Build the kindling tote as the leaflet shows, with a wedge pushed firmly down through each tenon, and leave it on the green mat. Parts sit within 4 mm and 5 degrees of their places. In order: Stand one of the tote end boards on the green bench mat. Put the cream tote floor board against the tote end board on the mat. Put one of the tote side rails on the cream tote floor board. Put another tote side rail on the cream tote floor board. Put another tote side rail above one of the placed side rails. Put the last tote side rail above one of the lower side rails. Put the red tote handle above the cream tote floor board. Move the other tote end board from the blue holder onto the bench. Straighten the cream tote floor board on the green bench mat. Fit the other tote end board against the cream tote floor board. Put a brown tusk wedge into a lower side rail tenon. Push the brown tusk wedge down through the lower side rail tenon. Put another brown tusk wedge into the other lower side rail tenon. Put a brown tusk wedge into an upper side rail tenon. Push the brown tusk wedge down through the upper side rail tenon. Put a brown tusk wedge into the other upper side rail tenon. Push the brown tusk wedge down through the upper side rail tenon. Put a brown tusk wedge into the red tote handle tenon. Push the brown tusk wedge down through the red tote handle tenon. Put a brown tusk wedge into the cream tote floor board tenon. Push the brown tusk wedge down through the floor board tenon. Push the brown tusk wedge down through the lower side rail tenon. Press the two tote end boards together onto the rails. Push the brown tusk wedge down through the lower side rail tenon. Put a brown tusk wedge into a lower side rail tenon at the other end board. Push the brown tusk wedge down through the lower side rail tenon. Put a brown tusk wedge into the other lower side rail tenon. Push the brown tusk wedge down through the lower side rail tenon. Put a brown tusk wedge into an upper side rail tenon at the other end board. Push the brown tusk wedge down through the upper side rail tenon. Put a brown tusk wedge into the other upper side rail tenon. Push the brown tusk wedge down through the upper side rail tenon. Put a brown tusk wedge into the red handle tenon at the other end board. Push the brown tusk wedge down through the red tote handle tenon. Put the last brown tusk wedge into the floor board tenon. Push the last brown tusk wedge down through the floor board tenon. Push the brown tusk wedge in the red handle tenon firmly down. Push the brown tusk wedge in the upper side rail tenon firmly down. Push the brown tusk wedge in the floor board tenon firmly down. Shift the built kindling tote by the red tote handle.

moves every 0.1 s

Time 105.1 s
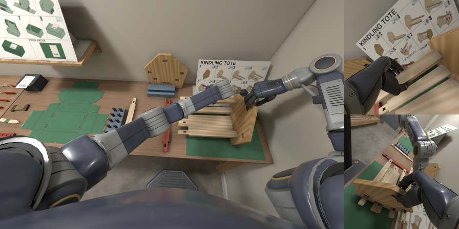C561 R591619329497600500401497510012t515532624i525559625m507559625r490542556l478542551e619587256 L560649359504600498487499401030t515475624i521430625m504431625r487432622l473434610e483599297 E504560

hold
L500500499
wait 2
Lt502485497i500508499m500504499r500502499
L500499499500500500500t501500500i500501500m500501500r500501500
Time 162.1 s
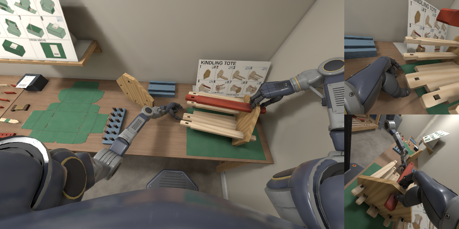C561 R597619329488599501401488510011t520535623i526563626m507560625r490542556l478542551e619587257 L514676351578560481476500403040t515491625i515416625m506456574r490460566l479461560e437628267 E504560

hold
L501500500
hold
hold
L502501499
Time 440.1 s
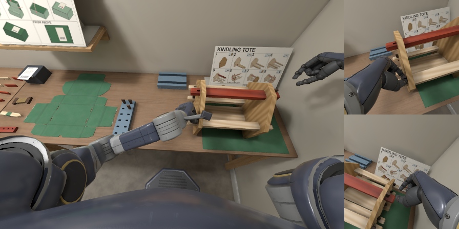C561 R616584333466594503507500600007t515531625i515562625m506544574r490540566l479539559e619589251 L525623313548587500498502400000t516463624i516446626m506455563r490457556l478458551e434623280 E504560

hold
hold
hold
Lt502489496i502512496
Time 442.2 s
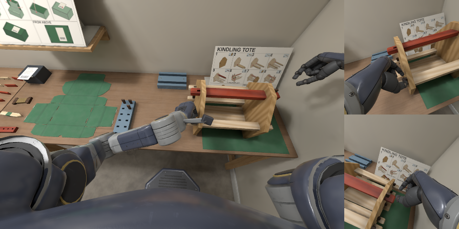C561 R616584333466594503507500600007t515531625i515562625m506544574r490540566l479539559e619589251 L525618311547588506494511401007t515469624i515438626m507456573r490459565l479460559e434621283 E504560

L498499490m500501501l500501501
L498506493501501500500
L499509496
L499510498
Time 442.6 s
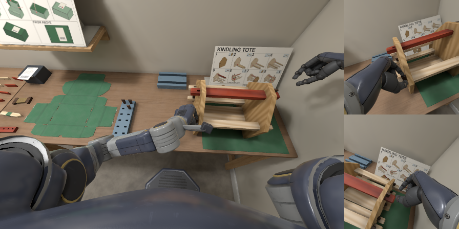C561 R616584333466594503507500600007t515531625i515562625m506544574r490540566l479539559e619589251 L524619309547588509492514401007t515469624i515438626m507456574r490459566l478461560e433622279 E504560

L499510499
L499509499
L499509499
L499508499i500499500
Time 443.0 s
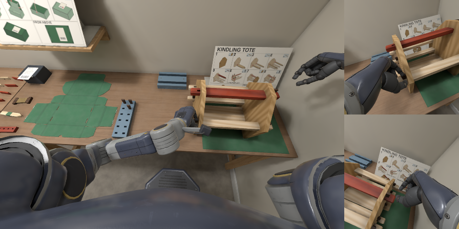C561 R616584333466594503507500600007t515531625i515562625m506544574r490540566l479539559e619589251 L524622309548587509492515401006t515469624i516439625m507457574r490459566l478461560e431623277 E504560

hold
hold
Li499497500
L499505499i499496501
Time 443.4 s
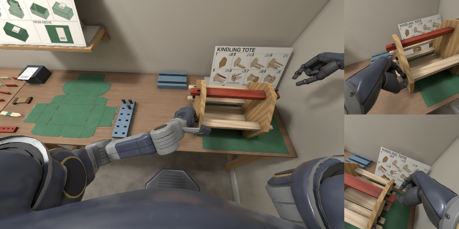C561 R616584333466594503507500600007t515531625i515562625m506544574r490540566l479539559e619589251 L524622309548587509492515401006t515469624i516440625m507457574r490459566l478461560e431623276 E504560

hold
Li498496501
Lt500501500i498495501
L499504500i498494501
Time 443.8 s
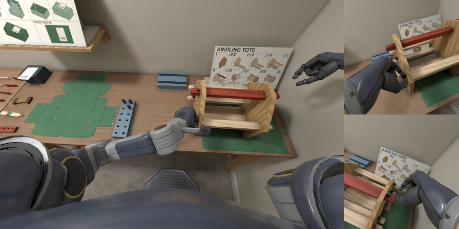C561 R616584333466594503507500600007t515531625i515562625m506544574r490540566l479539559e619589252 L524622309548587509492515401006t515469624i516439625m507457574r490459566l478461560e431623277 E504560

L499501500
L495497502498499502500i498494501e502496508
L489493505497499503500i498494501e501494512
L482491509495500503500i499499500
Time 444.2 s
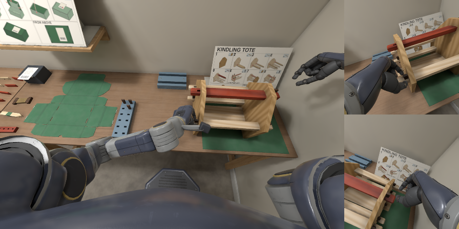C561 R616584333466594502507500600007t515531625i515562625m506544574r490540566l479539559e619589251 L522621310545589507493512401010t515470624i515434626m507457574r490459566l478461560e431622279 E504560

L474494513493501504500i500502500
L466500517493500505500i501503500
L460505520494500505500
L456509521496500503500i500502500e472499480
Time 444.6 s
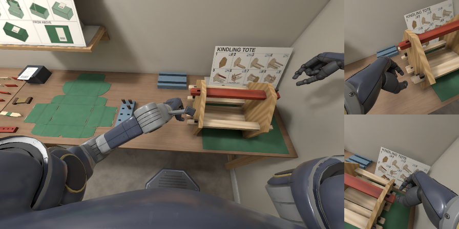C561 R616584333466594503507500600007t515531625i515562625m506544574r490540566l479539559e619589251 L508621317539592498492501400008t515470624i515436626m507457574r490459566l478461560e424621277 E504560

L454511520498500502500e471499473
L453512519e475499468
L453512519499499501500e478498467
L453512519e480496470
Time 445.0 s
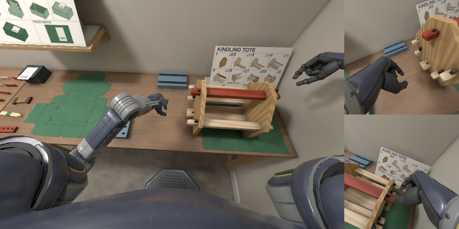C561 R616584333466594503507500600007t515531625i515562625m506544574r490540566l479539559e619589251 L488626326537593496492499400008t515470624i515437626m507457574r490459566l478461560e412621263 E504560

L452513519e481495473
L452513519e483494477
L453513518501499500500e485493481
L453513518
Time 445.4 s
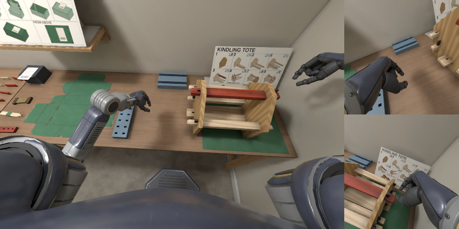C561 R616584333466594503507500600007t515531625i515562625m506544574r490540566l479539559e619589251 L467632335537593496493499400008t515470624i515437626m507457574r490459566l478461560e405618252 E504560

L453513519
L453512519501499500500
L453513519
L454513518e488490500
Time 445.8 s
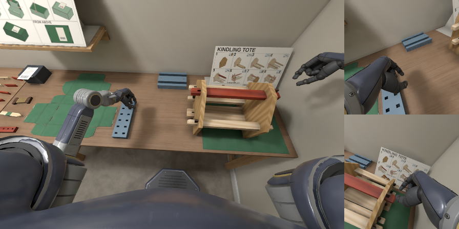C561 R616584333466594503507500600007t515531625i515562625m506544574r490540566l479539559e619589251 L447638344537593497493500400008t515470624i515437626m507457574r490459566l478461560e400614249 E504560

L456512518500499500500e488489503
L465509514e492493504
L477506509501499500500e496496504
L487503505
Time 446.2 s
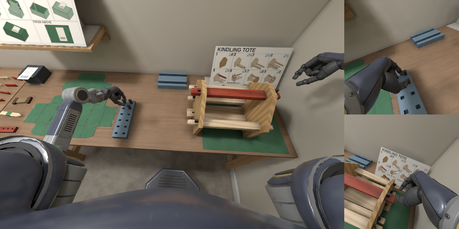C561 R616584333466594502507500600007t515531625i515562625m506544574r490540566l479539559e619589251 L432642351538593498494500400008t515470624i515437626m507457574r490459566l478461560e396611250 E504560

hold
hold
hold
hold
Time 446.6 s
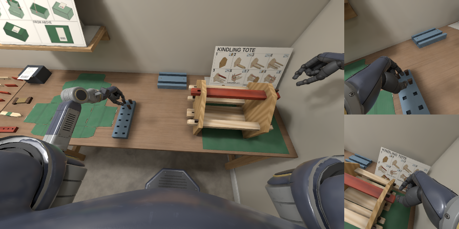C561 R616584333466594503507500600007t515531625i515562625m506544574r490540566l479539559e619589251 L430643351538593498495500400008t515470624i515437626m507457574r490459566l478461560e396611251 E504560

hold
L500500499
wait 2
L501502499
L503506499
L504511498
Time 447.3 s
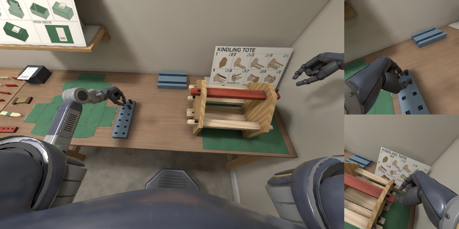C561 R616584333466594503507500600007t515531625i515562625m506544574r490540566l479539559e619589251 L431644351538593498495500400008t515470624i515437626m507457574r490459566l478461560e397612250 E504560

L506514498
L507516499
L506516499
L504512499
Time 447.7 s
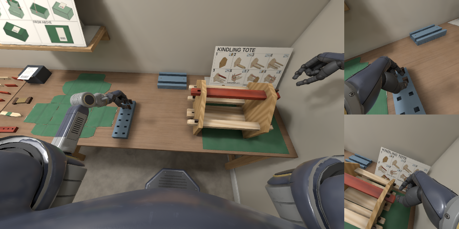C561 R616584333466594503507500600007t515531625i515562625m506544574r490540566l479539559e619589251 L434650351538593498495500400008t515470624i515437626m507457574r490459566l478461560e400615250 E504560

L503507498
L501503499500501500500
hold
L499499499
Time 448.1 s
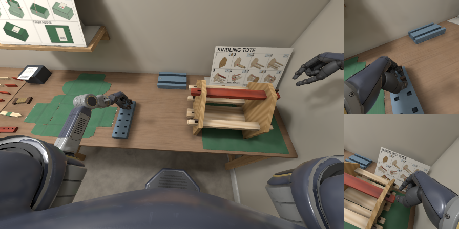C561 R616584333466594503507500600007t515531625i515562625m506544574r490540566l479539559e619589251 L435653351538593498494500400008t515470624i515437626m507457574r490459566l478461560e401615250 E504560

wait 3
Lt500495500i501506500
hold
Lt500495500i501507500
Lt500496500i501507500
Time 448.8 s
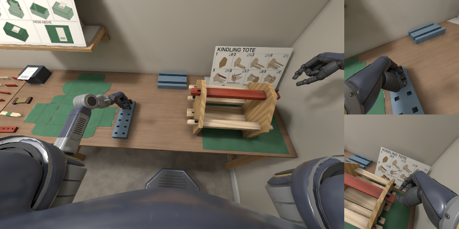C561 R616584333466594503507500600007t515531625i515562625m506544574r490540566l479539559e619589251 L435653351538593498494500400001t515466624i516442626m507457574r490459566l478461560e401615249 E504560

Lt500496500i501506500
Lt500498499i501504498
Lt500494498i501507497m500500499r500500499l501500499
Lt501489496i502511496m500500497r500500497l501500497
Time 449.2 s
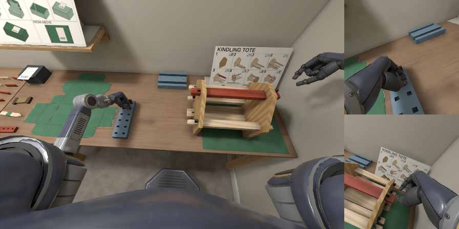C561 R616584333466594503507500600007t515531625i515562625m506544574r490540566l479539559e619589251 L435653351538593498494500400000t515465625i517445626m507457574r490459565l479461560e401615249 E504560

L500499499t501488496i501512496
L500497499t501488496m500500497r500500497l501500497
L499492499i502512495m500500497r500500497l501500497
L499487499m500500497
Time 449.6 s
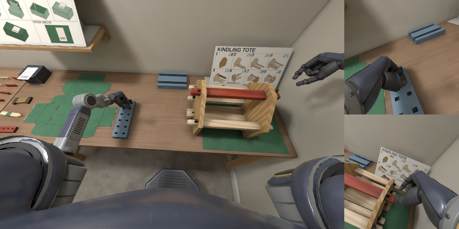C561 R616584333466594502507500600007t515531625i515562625m506544574r490540566l479539559e619589251 L435651351538593498494500400000t515464624i516446626m507456570r490460562l479461556e400615250 E504560

L500481499m500500497r500500497l500500498e491492505
L500475499m500500497l500500498
L500476499t502489497i501512496m500500497r500499497l500500498
L500482499
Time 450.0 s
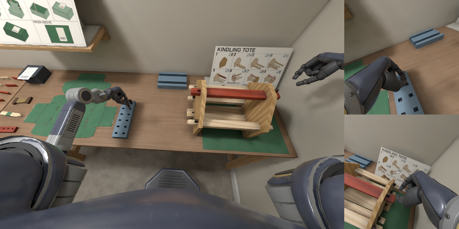C561 R616584333466594503507500600007t515531625i515562625m506544574r490540566l479539559e619589251 L435643351538593498494500400000t515464624i517446626m507456567r490460559l479461553e397612251 E504560

L500489499m500500497l500499499
hold
L499499499m500499498r499499499l500499499
hold
hold
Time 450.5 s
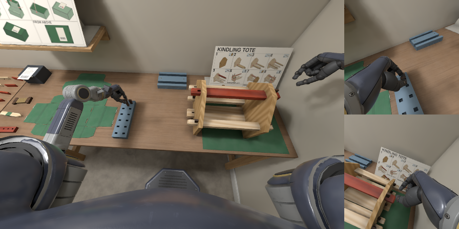C561 R616584333466594502507500600007t515531625i515562625m506544574r490540566l479539559e619589251 L435639351538593498494500400000t515464624i516446626m507456563r490458557l478460552e396611252 E504560

Lt503488496r500499499l500499499
L501499499
L506496498
L515492498500499499500
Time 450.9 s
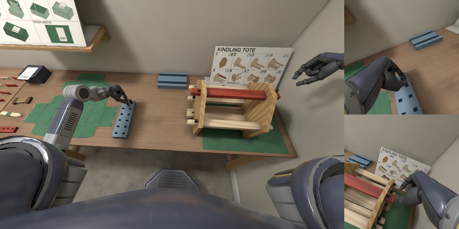C561 R616584333466594502507500600007t515531625i515562625m506544574r490540566l479539559e619589251 L436639351538593498494500400000t515464624i516446626m507455563r490458556l478459551e396611252 E504560

L528487498
L540482499501500498500e502500515
L546481502502499498500e504501520
L549482504503499498500e508502525
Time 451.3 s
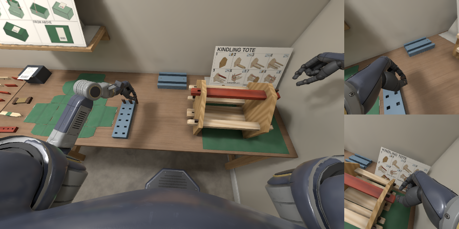C561 R616584333466594503507500600007t515531625i515562625m506544574r490540566l479539559e619589251 L452632351540592499495501400000t516464624i516446626m507455563r490458556l478459551e398611258 E504560

L550483506504499498500e511502528
L550484508505499498500e514502530
L550485509505500498500e517501532
L550486509505499498500e519499534
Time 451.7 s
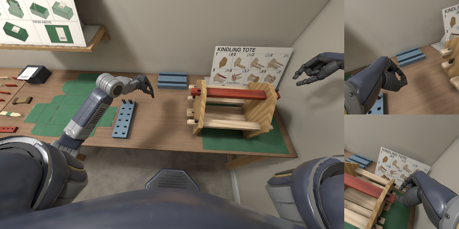C561 R616584333466594502507500600007t515531625i515562625m506544574r490540566l479539559e619589251 L475624355542590506496508400000t516464624i516446626m507455563r490458556l478459551e403612272 E504560

L549486509505499498500e521497534
L549486508505499498500e523495534
L550486508505499498500e526494534
L550487508505499498500e529493533
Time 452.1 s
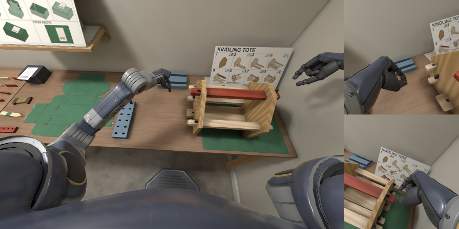C561 R616584333466594503507500600007t515531625i515562625m506544574r490540566l479539559e619589251 L498618360544589512498515401000t516464624i516446626m507455563r490458556l478459551e414610287 E504560

L546488508505499498500e529492529
L542489506505499498500e529492524
L536492504504499499500e526494519
L530495502504499499500e523495514
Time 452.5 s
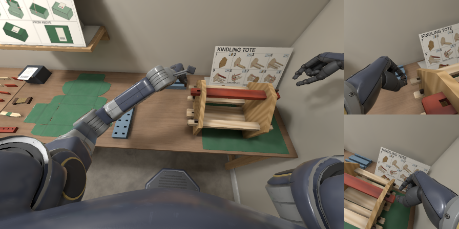C561 R616584333466594502507500600007t515531625i515562625m506544574r490540566l479539559e619589251 L517614363546587518500521402000t516464624i516446626m507455563r490458556l478459551e426606299 E504560

L526497500504499499500
L523498499504499498500
L516500499503499499500
L510500498502499499500
